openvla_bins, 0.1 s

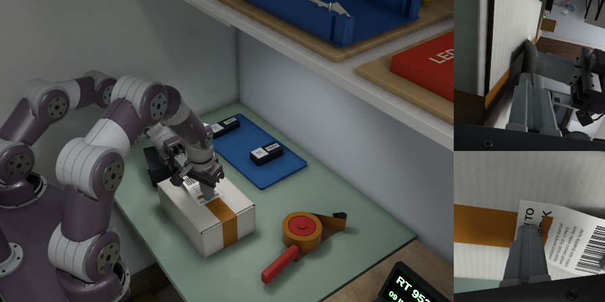R -50 120 1317, 10 71 70, -81 -34 47, 0. L -102 68 1371, 56 62 -54, 5 -68 -73, 0. Base. Camera 1027, -4 -78 -62

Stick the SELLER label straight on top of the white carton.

129 128 128 128 128 128 0 128 128 128 128 128 128 0 128 128 128
